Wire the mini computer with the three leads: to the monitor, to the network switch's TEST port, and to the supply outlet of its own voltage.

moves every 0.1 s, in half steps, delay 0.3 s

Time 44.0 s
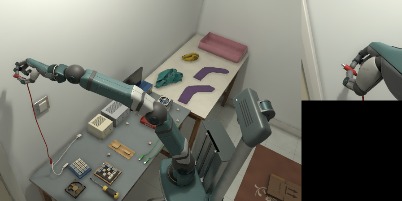C542 R382672455420549467444457571001t519534607i519556607m507545562e522693440

R525524537498506493500
R536530553497510490500
R542536561495512490500m500500501
R543540564496512488500t501506498
R545540565496512488500t501507497i501494496
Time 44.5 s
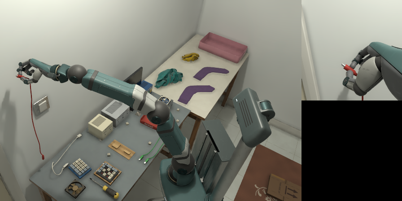C542 R384674458420551468445459573001t519534607i519556607m507545562e525692441

R544542567494514487500t501508496i501493495
R544540567494514487500t501509496i501491495
R542540561495512490500t501510495i501491494
R540540554495512490500t501511495i502490494
R535538546495510490500
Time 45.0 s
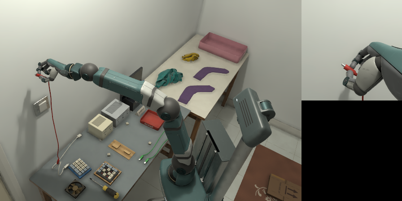C542 R396685476422558475450468581001t519535606i519556607m507545563e535688442

R529534538494508492500i502489493
R527534531494508492500t501509496i502491494
R528536529494508492500t501505498i500493496m500500499
R529536527494508494500t502504498i497494496
R531534528494508494500
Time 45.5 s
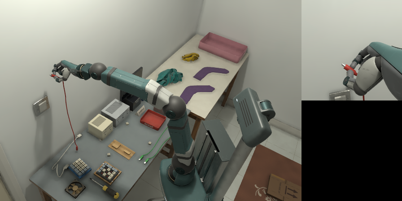C542 R406696489425563479456477587000t518536606i520556608m507545563e540686443

R538534530494508492500i500495497
R548534532494510492500
R561534538492512493500
R568534541491516490500
R570532542489516490500t500506498i501494496m500500501
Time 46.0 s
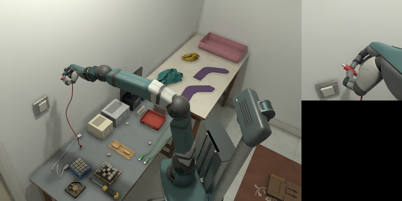C542 R414706497428567481462485591001t519535606i519556607m507545562e544685443

R572532542491516490500t501508497i502493495
R572536542490516492500t501509497i502492495
R573540541488518492500t501510496i502491494
R575546541488518492500t501511495i501489493
R577554540488518492500
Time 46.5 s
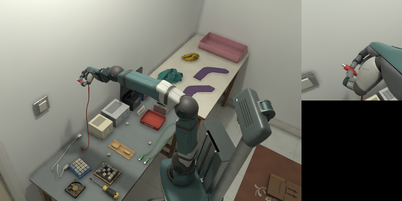C542 R432716508431571485474495596001t519535606i519556607m507545563e553683440

R580558539488520492500
R580562539488520492500t503511494i495489492
R578564536487520493500
R578566536487522493500
R577570534487520493500
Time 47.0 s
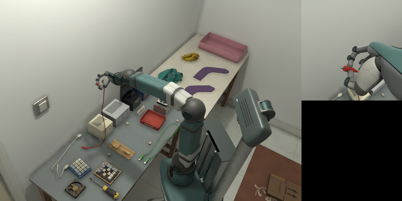C542 R453730518434574489492508599000t516536607i526554607m507545563e559682438

R574574530487520493500t504511494i499489492
R571580527487520495500
R567584521489520496500
R562588518489518496500
R557590514489518496500
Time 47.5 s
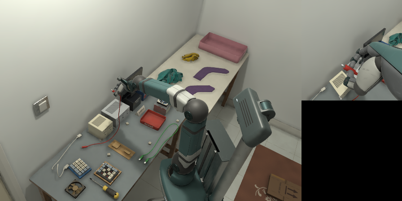C542 R473749527436576492512520597000t518536606i522556608m507545563e561682437

R554594510488518498500
R554594510490518499500t503509496i500490493
R552594510490516499500t501506498i499494496m500500499
R547596510488516498500t500505499i498495497
R541598515488516498500
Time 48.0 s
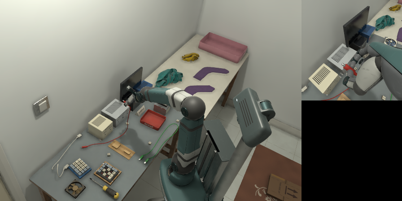C542 R488773531437577495529530591000t519536606i521556608m507545563e558683442

R529598519488514498500
R497590533490508499500t501507496i501494496m500500501
R467582546490504499500t501508496i501493496
R452580551492500499500t501509495i502492495
R450580550494500498500t501510495i502491494
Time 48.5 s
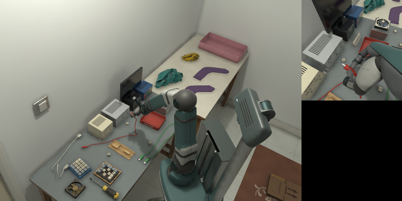C542 R499800534437578496543539582001t519535607i519556608m507545562e551686457

R455582543494500498500t501511495i502490494
R462582535494502498500i502489493
R474572525494502498500
R482558515
R485544512500500500500
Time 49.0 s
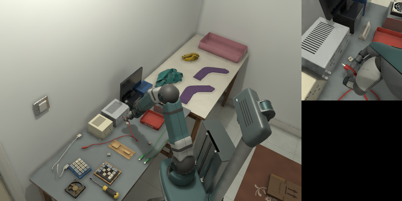C542 R487823546438578490544545578000t519536606i519556608m507545563e537701480

R488534509t501507497i502492495
R494520504t500504498i501495497m500500499
hold
hold
hold
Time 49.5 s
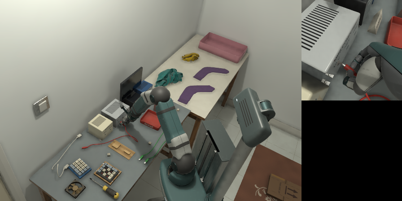C542 R482839551439578488545547576000t519536606i519556608m507545563e529713490

hold
R499498502495498496500
R497498501490496492500
R496498501487494489500
R494498500485492488500
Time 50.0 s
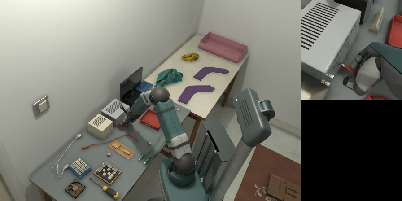C542 R482839551439578488545547576001t519535607i519556608m507545562e529714490

R496498501485494488500
R497498501488496492500
R497498501
R495500502498498499500
R495500502
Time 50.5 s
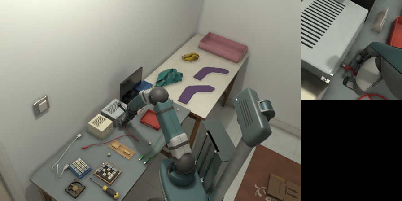C542 R481839550447581475546552573001t519535607i519556608m507545562e528715491

R497500503
hold
R497500501
hold
Ri501494496m500500501
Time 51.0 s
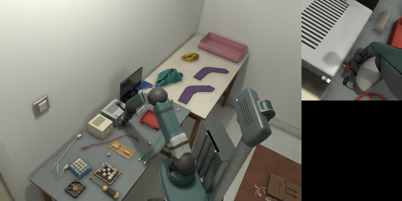C542 R480839551449582472546553572001t519535606i519556608m507545562e528716492

Rt501506497i502493495
Rt501508497i502492495
Rt501509496i502490494
R499498504t501510496i502489493
Rt501510495i502488492
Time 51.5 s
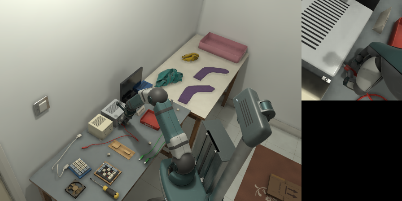C542 R480839551449582472546553572001t519535606i519556608m507545563e527717492

R499500504
R498500506
R498500506
hold
R499500504
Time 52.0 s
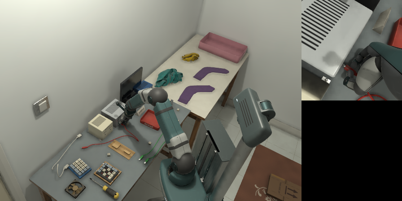C542 R480839551449582472546553572000t518535606i519556608m507545563e527717492

R499500504
R498500506
hold
R497498503
hold
